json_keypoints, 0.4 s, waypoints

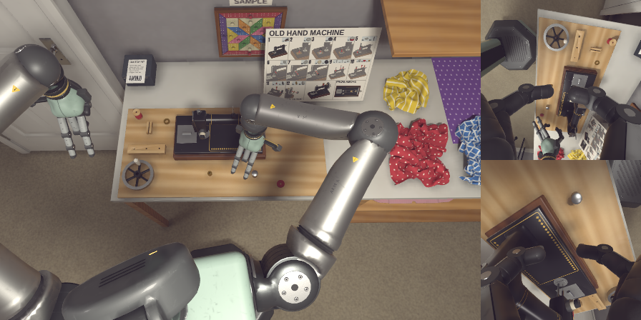R 490 -244 175, 2 0 -100, -82 58 -2, 35, tips 0 -27 129, 23 103 129, 0 25 130, -23 103 129. L 543 196 438, -1 1 -100, 100 -9 -1, 16, tips 0 17 129, 23 -103 129, 0 -16 130, -23 -102 129. Base. Camera 88 -142 1199, 34 -5 -94, -17 -99 -1
{"right": {"points": [486.9, -243.8, 295.0, 512.0, -259.8, 175.5, 467.2, -228.3, 174.5], "thumb": [0.0, -27.2, 129.3], "index": [23.0, 103.0, 128.7], "middle": [0.0, 25.3, 130.3], "ring": [-23.0, 103.1, 128.5]}, "left": {"points": [544.1, 195.2, 558.2, 561.0, 194.2, 438.0, 525.6, 197.6, 438.3], "thumb": [0.0, 17.5, 128.5], "index": [23.0, -102.7, 129.2], "middle": [0.0, -15.7, 130.2], "ring": [-23.0, -102.3, 129.1]}, "base": [0.0, 0.0, 0.000]}

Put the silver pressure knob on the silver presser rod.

{"right": {"points": [443.7, -246.7, 170.2, 459.6, -269.2, 50.3, 427.5, -224.5, 50.2], "thumb": [0.0, -27.2, 129.2], "index": [23.0, 103.2, 129.1], "middle": [0.0, 25.4, 130.2], "ring": [-23.0, 102.4, 128.3]}, "left": {"points": [544.5, 195.1, 558.1, 561.7, 194.0, 437.9, 525.7, 197.4, 438.2], "thumb": [0.0, 17.8, 128.6], "index": [23.0, -101.8, 129.2], "middle": [0.0, -16.5, 130.2], "ring": [-23.0, -102.2, 129.2]}, "base": [0.1, 0.1, 0.000]}
